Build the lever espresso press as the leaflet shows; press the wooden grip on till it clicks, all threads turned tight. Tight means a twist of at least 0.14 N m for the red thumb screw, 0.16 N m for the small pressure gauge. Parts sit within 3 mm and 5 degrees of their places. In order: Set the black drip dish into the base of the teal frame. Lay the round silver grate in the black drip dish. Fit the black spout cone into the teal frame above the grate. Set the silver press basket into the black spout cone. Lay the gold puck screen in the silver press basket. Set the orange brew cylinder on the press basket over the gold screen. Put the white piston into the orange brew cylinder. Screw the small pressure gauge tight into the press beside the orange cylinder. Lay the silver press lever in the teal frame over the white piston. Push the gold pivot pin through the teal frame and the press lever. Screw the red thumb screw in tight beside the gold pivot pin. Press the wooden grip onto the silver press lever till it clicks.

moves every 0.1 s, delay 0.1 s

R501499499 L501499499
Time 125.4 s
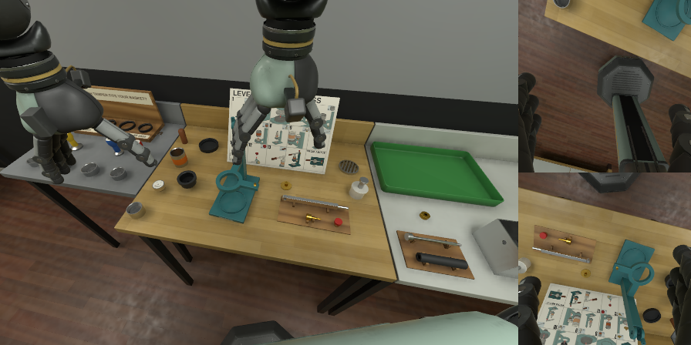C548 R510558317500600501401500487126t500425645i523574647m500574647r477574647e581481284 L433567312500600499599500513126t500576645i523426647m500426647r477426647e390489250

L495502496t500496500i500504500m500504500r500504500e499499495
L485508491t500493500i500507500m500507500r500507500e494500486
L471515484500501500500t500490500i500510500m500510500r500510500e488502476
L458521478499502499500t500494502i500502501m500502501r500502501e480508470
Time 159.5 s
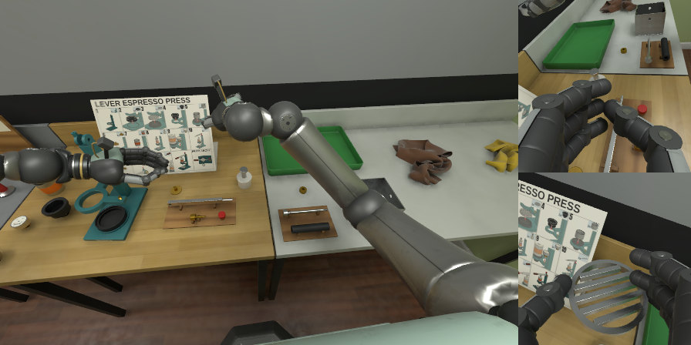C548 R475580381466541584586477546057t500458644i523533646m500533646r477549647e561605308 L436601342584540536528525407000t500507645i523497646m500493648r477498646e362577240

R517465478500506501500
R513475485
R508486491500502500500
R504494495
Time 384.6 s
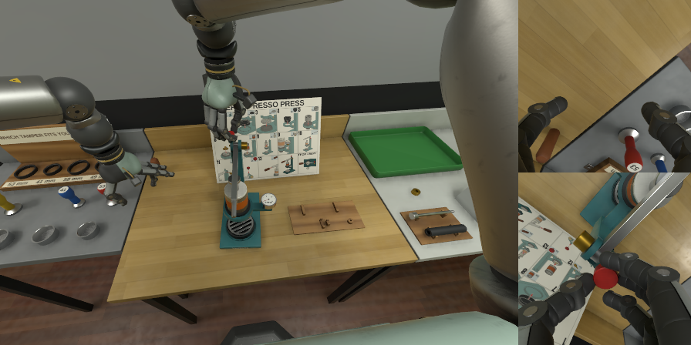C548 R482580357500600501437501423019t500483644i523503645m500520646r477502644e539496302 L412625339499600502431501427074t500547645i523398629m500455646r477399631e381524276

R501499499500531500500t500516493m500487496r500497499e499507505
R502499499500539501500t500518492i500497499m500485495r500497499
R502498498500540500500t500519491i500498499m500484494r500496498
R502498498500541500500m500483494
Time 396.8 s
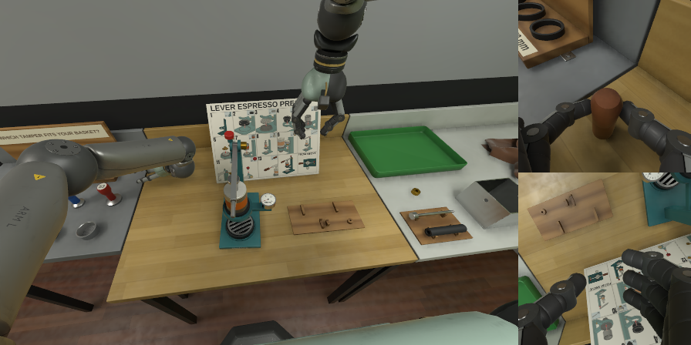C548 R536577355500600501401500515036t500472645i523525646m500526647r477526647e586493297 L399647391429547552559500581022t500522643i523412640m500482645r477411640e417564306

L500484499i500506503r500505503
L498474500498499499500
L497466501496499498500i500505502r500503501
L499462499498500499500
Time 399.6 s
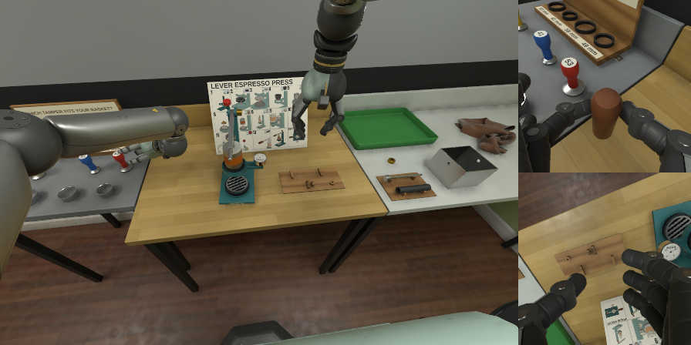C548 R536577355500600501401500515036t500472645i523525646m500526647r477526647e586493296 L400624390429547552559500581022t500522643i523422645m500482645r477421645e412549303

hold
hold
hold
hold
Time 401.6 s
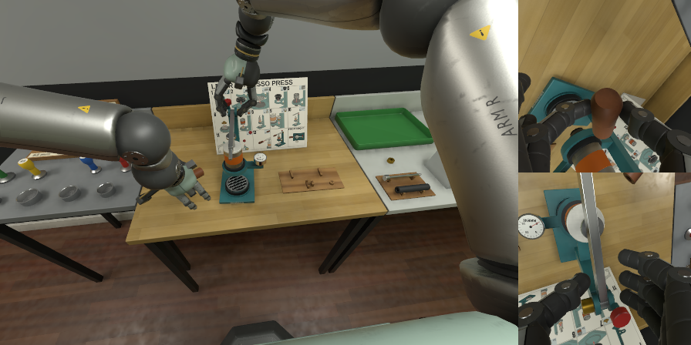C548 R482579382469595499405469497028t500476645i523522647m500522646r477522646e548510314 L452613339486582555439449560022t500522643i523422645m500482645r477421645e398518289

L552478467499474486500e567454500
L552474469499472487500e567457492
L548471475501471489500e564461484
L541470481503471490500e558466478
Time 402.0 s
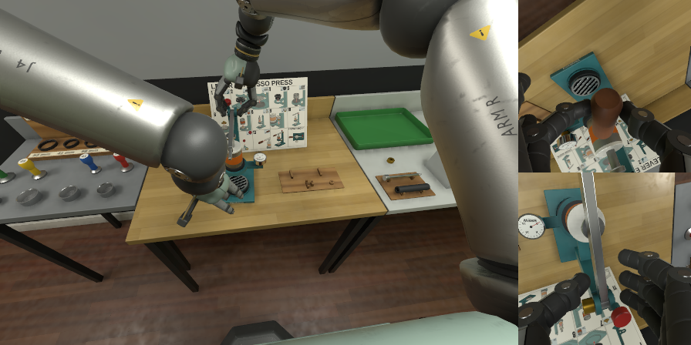C548 R482579382469595499405469497028t500476645i523522647m500522646r477522646e548510314 L474603326483585549412464531022t500522643i523422645m500482645r477421645e426498289

L528477490503475492500e537480483
L516485496503481493500e519492492
L505494500502490495500
hold
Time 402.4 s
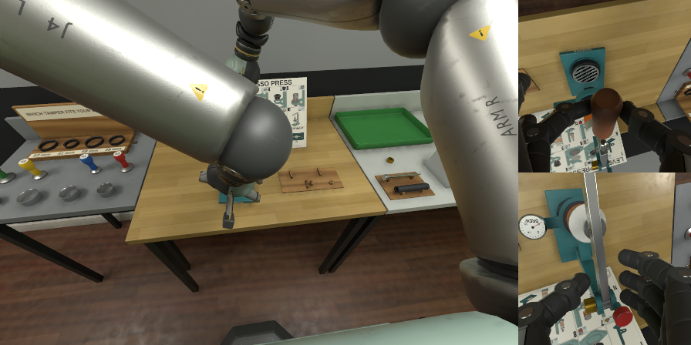C548 R482578382469595499405469497028t500476645i523522647m500522646r477522646e547510314 L483595323476585546404473499022t500522643i523422645m500482645r477421645e443488282

L499499499
hold
hold
hold
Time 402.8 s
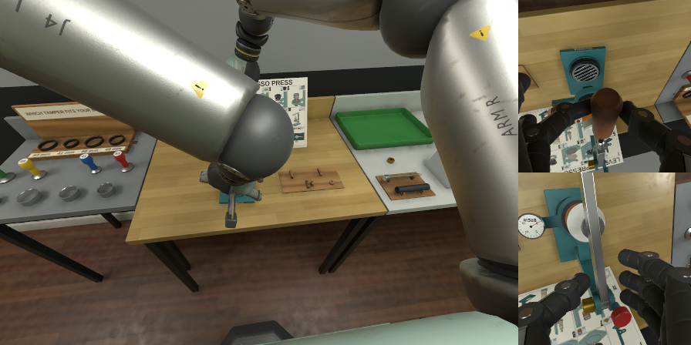C548 R482579382469595499405469497028t500476645i523522647m500522646r477522646e548510314 L484595323476585546403474498022t500522643i523422645m500482645r477421645e444488282

R501499498
hold
R500499498
hold
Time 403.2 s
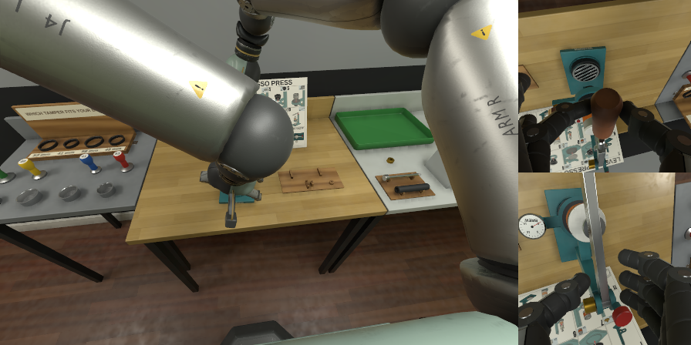C548 R482579382469595499405469497028t500476645i523522647m500522646r477522646e548510314 L484595323476585546403474498022t500522643i523422645m500482645r477421645e444488282

hold
R498505499t500502500i500498500m500499500r500499500 L501495504500498500500
R496511500r500499500 L503491510499497500500
R496514500t500507498i500496499m500497500r500497500 L503492510
R497512500t500501500i500499500m500498500r500498500 L501496507500499500500
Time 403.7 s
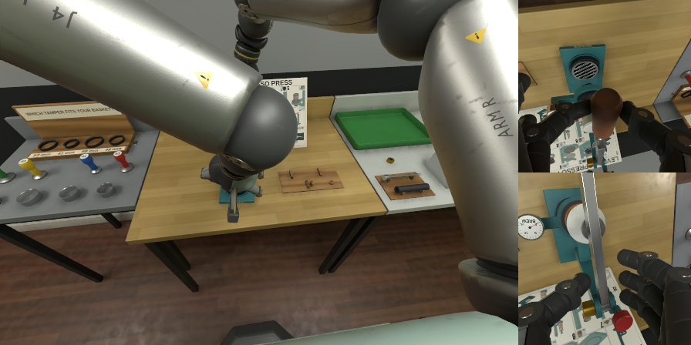C548 R482581382469595499405469497026t500477645i523521647m500522646r477522646e547511315 L484593325475586545403474496022t500522643i523422645m500482645r477421645e444488282

R499510499m500499500 L499498505
R500510498 L499498504
R500509498 L500499504
R500509498 L500499504
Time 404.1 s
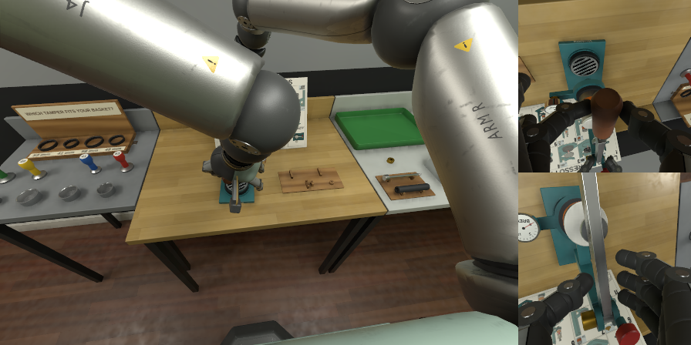C548 R481586382469595499405469497023t500479645i523520647m500520646r477520646e547514316 L484592328475586545403474495022t500522643i523422645m500482645r477421645e444488282

hold
L500499500
R500499499
hold
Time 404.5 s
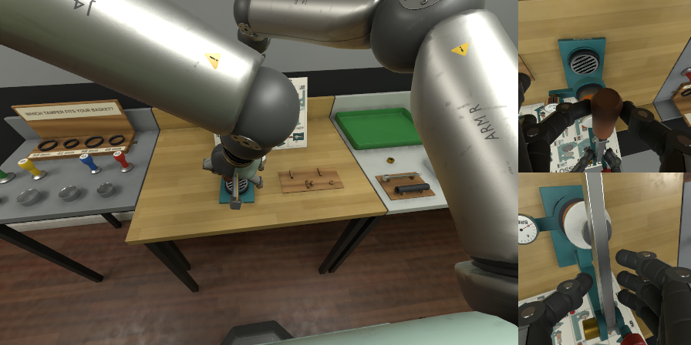C548 R481589382469595499405469497023t500479645i523520647m500520646r477520646e548515317 L484592330475586545403474495022t500522643i523422645m500482645r477421645e444488283

hold
hold
hold
R500500499
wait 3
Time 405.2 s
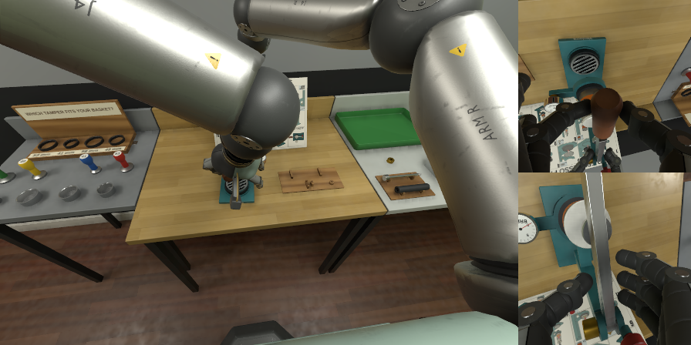C548 R481589383469595499405469497023t500479645i523520647m500520646r477520646e548515317 L485592330475586545403474495022t500522643i523422645m500482645r477421645e444488283

R499499498t500503500i500496500m500497500r500497500 L499500502t500471486m500543472
Rt500505500i500494500m500496500r500496500 L498500504t500469485m500545470r500501500
Rm500496500r500496500 L497499505t500468484m500545469
Rt500505500i500494500m500495500r500496500 L497499505500501500500
Rt500505500i500494500m500496500r500496500 L498499505
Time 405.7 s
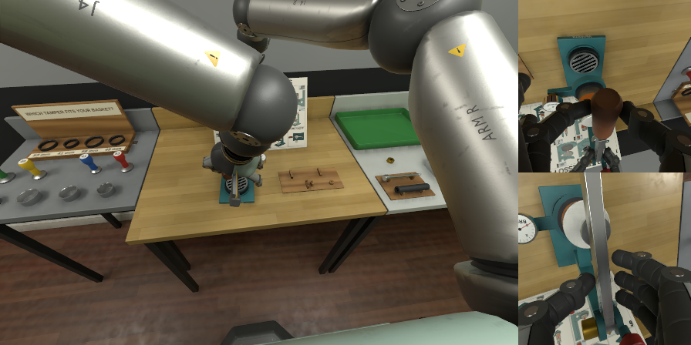C548 R480589383469595499405469497017t500482645i523515647m500517646r477517646e547515317 L484592331475586545403474495021t500522643i523422645m500482645r477422645e443489283

Rt500505500i500494500m500495500r500496500 L498500505
R500499498t500500499i500499499m500495500r500496500 L498500505
Rt500499500m500498500r500496500 L499499505500501500500
Rt500508497i500494498m500497499r500498499
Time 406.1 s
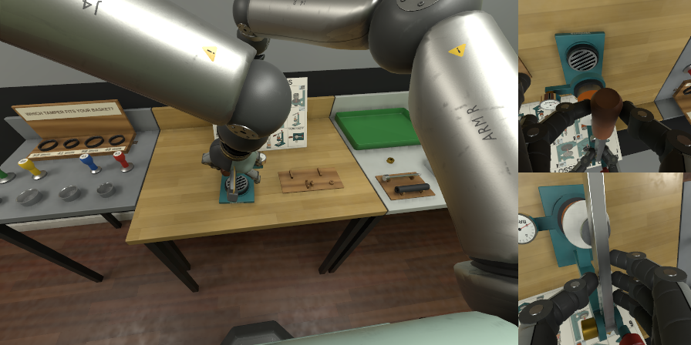C548 R480589382469595499405469497010t500485645i523512648m500513647r477513647e547515317 L483593334475586545403474496021t500522643i523422645m500482645r477422645e442490284

Rt500522490i500487495m500491496r500492496 L499499500
Rt500533481i500481492m500485493r500486493
Rt500534478i500480490m500483491r500483492
Rt500533479i500479491m500483492 L500499500
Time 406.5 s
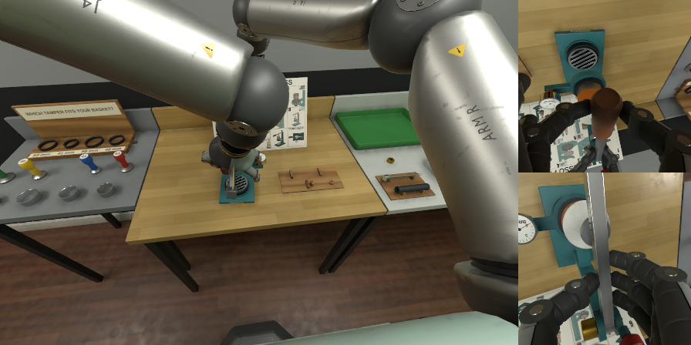C548 R480589382469595499405469497007t500487644i523511647m500511646r477512646e547515317 L483593335476586545403474497021t500522643i523422645m500482645r477422645e442490284

L500499502
R500499497t500532480 L500499503
R500499496 L500499504e503500500
R500499495 L500499505
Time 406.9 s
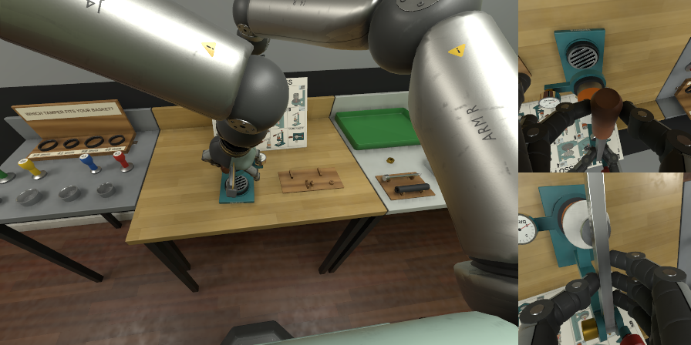C548 R480589382469595499405469497006t500488644i523511647m500511646r477511646e548515317 L483593336476586545403474497021t500522643i523422645m500482645r477422645e442490284

R500499493 L499499506
R499499492 L499499508
R499499491 L499499509
hold
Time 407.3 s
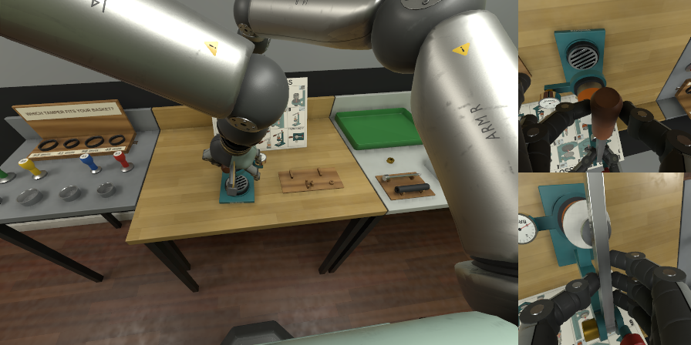C548 R481589383469595500405469497006t500488644i523511647m500511646r477512646e548515317 L483593337476586544403474497021t500521643i523422645m500482645r477422645e442490284

R499499491
hold
hold
R499499493 L499499502
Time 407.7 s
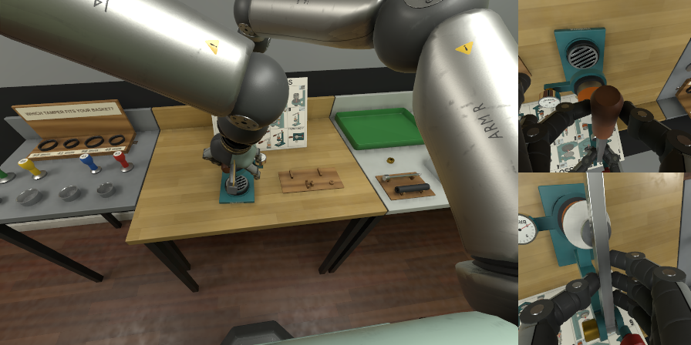C548 R481589382469595500405469497006t500488644i523511647m500511646r477512646e549515317 L483593337476586544403474497021t500521643i523422645m500482645r477422645e442490284

R499499495 L499499500
R499499497 L499499497
R499499498 L499499495
R500499499
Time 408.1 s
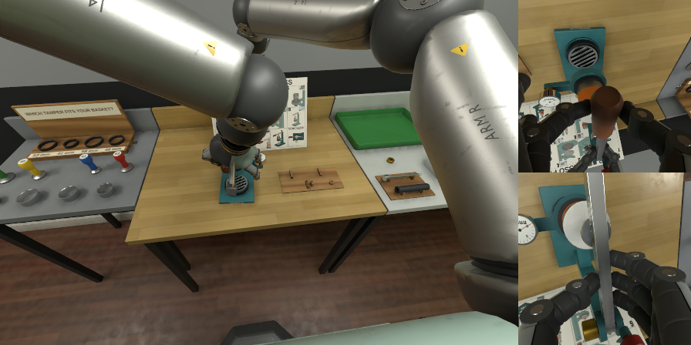C548 R480589382469595499405469497006t500488644i523511647m500511646r477512646e548515317 L483592337476586545403474497021t500521643i523422645m500482645r477422645e442490284

R500499499500500500500 L500499496
hold
hold
Rt500525486i500484493m500487494r500487495 L500500498
R500499499500501500500t500509496i500494498m500495498r500496498 L500500499
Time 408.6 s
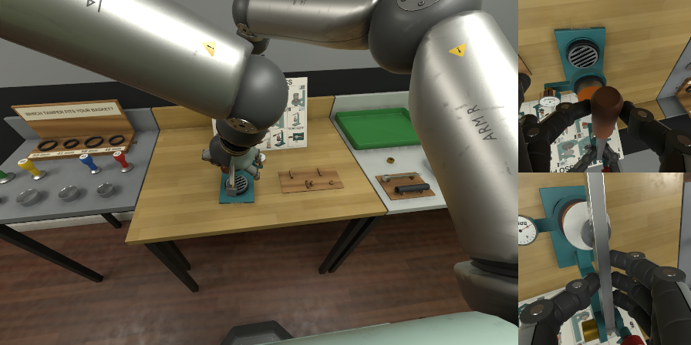C548 R480589382469595499405469497006t500488644i523511647m500511646r477512646e547515316 L483592337476586545403474497021t500521643i523422645m500482645r477422645e442489284

Rt500499500i500501500m500501500r500501500
hold
R500499499i500501500m500501500
R500498499t500500499i500501500m500501500r500501500
R500491499t500498500i500503500m500503500r500503500
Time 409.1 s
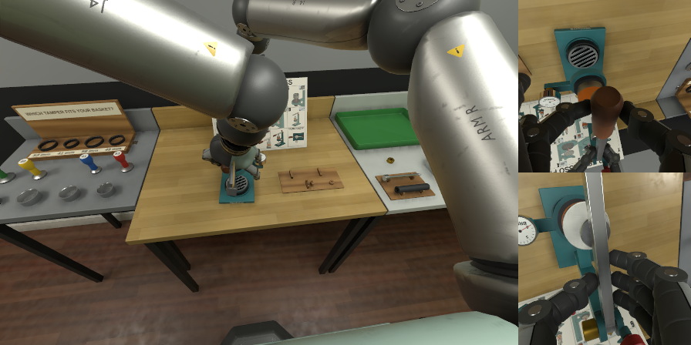C548 R480589382469595499405469498010t500485645i523513648m500513646r477513646e547515317 L483593337476586545403474497021t500521643i523422645m500482645r477422645e442490284

R500483498501499500500t500493500i500508499m500506500r500507500
R502479496t500488500i500511499m500509500r500510500
R505480496m500508500r500508500
R505484497t500494500
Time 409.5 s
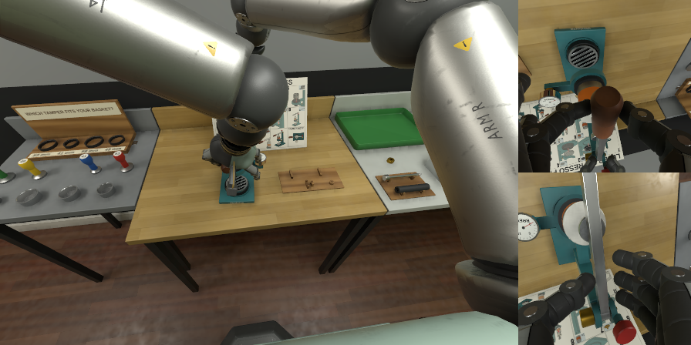C548 R481583382469595499405469497021t500480645i523519647m500518646r477519646e547512315 L483593337476586545403475497021t500521643i523422645m500482645r477422645e442490284

R503490497t500498500
R501495497
R501498498
hold
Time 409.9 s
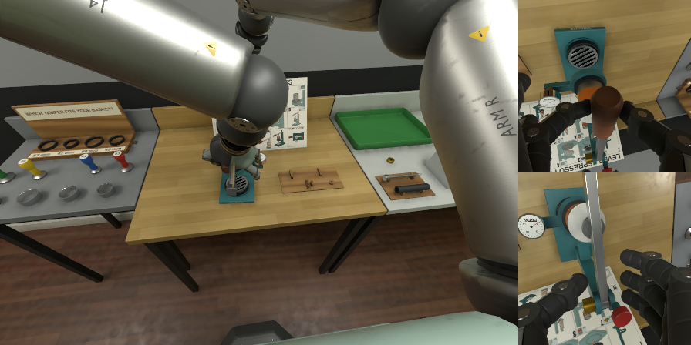C548 R482579382469595499405469497031t500474645i523524647m500523647r477524646e547510314 L483593337476586545403474497021t500521643i523422645m500482645r477422645e442490284

R500499498
hold
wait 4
R500492498t500496500i500504500m500505500r500504500 Lt500483494m500526489
R500484498t500494500i500506500m500507500r500507500 L499499499500500501500t500499500m500501500
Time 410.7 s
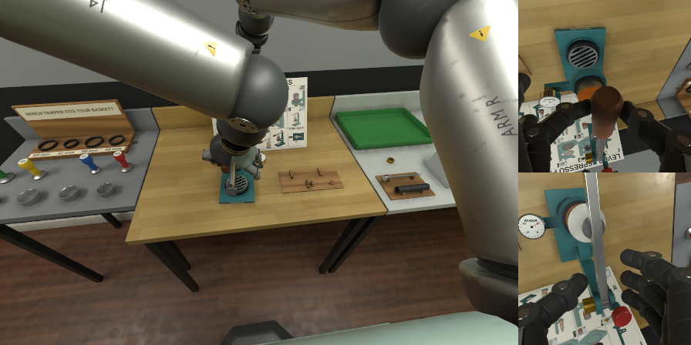C548 R482578381469595499405469497032t500474645i523524647m500523647r477524646e547510314 L483593337476586545403474497021t500521643i523422645m500482645r477422645e442490284

R499477498 Lt500501500m500500501
R499475498 Lm500500499
R500478498r500501500 Lt500500499m500500499
R500485498 L500500499t500500499m500500499
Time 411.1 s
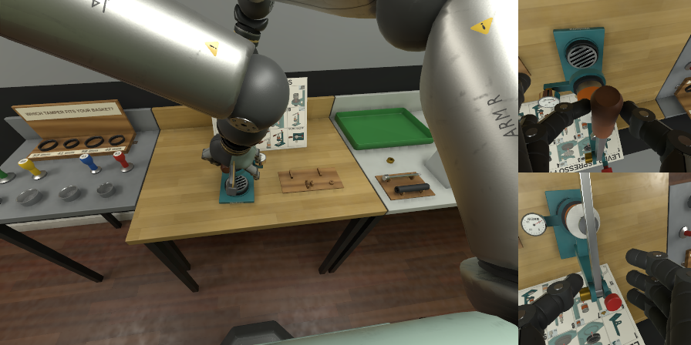C548 R482570382469595499405469497043t500469645i523530647m500530647r477530646e544507312 L483592337475586545404474497026t500524644i523422645m500480646r477422645e442490284

R501491499 Lt500504500i500498499m500496500r500498499
Lt500511501i500488494m500489501r500488493
Lt500513501i500483491m500487501r500486492
L501498498t500508501i500486492m500491501r500486492
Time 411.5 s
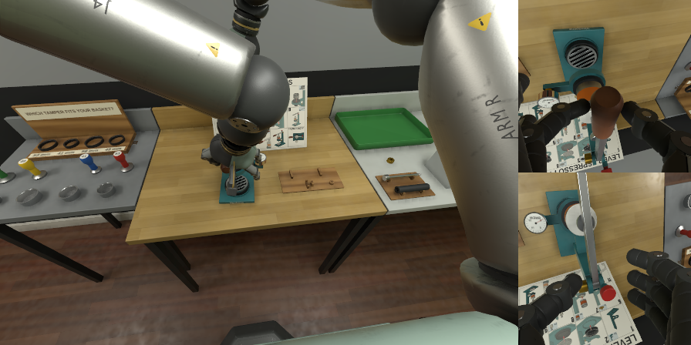C548 R482566382469595499405469497044t500468645i523530647m500530647r477530646e542505310 L483593337475586545404474497033t500527644i523419643m500476645r477420644e443490284

L502492494i500487491r500486490
L504484490i500491493r500489492
L507476486i500493494
L509471484501500499500r500496497e503482478
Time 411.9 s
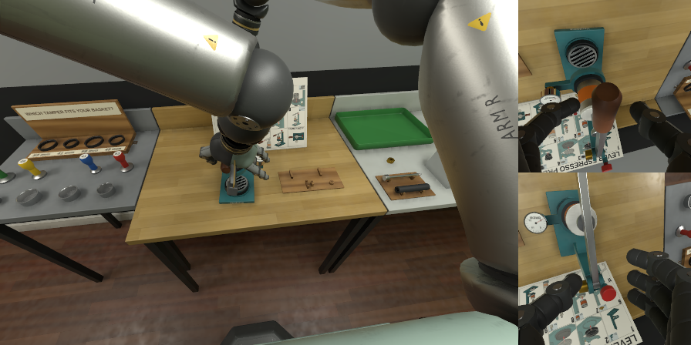C548 R482566381469595499405469497044t500468645i523530647m500530647r477530646e542505310 L484589335475586545404474497049t500535645i523401633m500468646r477402633e442488282

L508470483i500498498r500498498e506478471
L507472484i500497497e505483476
L506477487r500499499
L504485492
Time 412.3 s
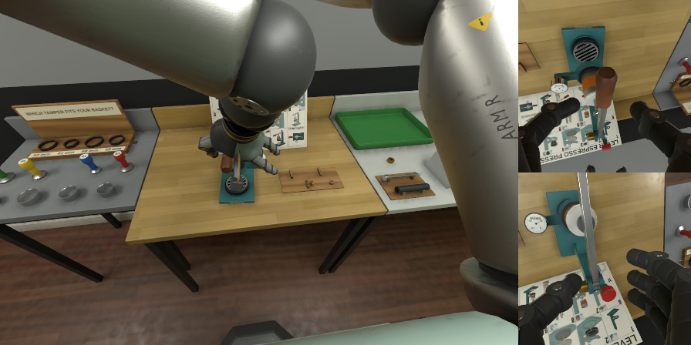C548 R482566381469595499405469497044t500468645i523530647m500530647r477530646e542505310 L487577329476585546403474497050t500535645i523400632m500468646r477398630e444480272

L502492496i500496496
hold
Li500497498
hold
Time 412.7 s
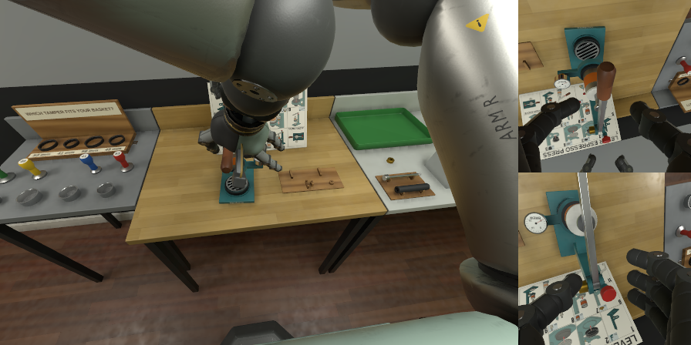C548 R482566382469595499405469497044t500468645i523530647m500530647r477530646e542506310 L488573327476586546403474497050t500535645i523400631m500468646r477398629e444478269

hold
hold
hold
R500500498
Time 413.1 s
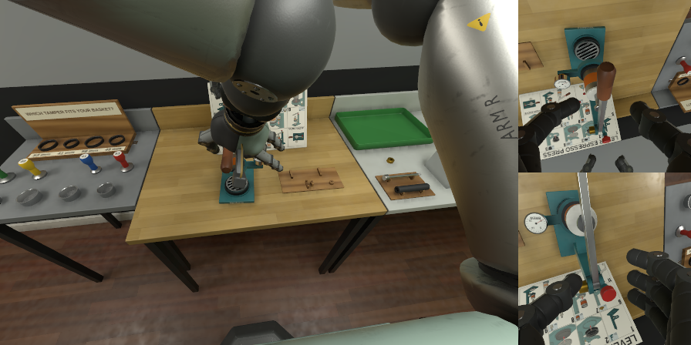C548 R482566382469595499405469497044t500468645i523530647m500530647r477530646e542505310 L488573327476586546403474497050t500535645i523398629m500468646r477398629e444478269

hold
hold
hold
hold
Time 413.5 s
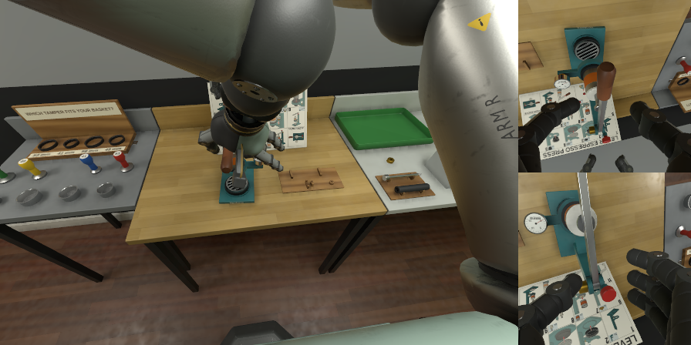C548 R482566381469595499405469497044t500468645i523530647m500530647r477530646e542505310 L488573327476586546403474497050t500535645i523398629m500468646r477398629e444478269

hold
hold
hold
hold
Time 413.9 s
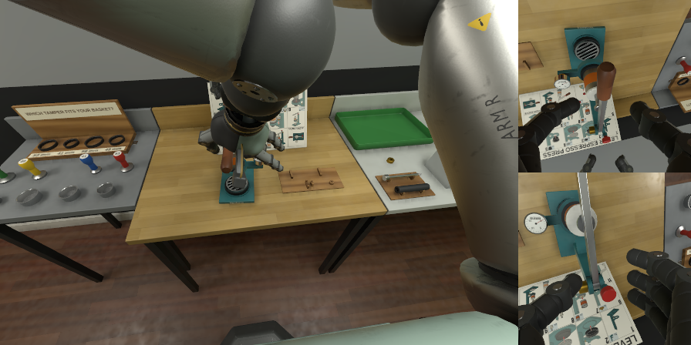C548 R482566381469595499405469497044t500468645i523530647m500530647r477530646e542505310 L488573327476586546403474497050t500535645i523398629m500468646r477398629e444478269

done
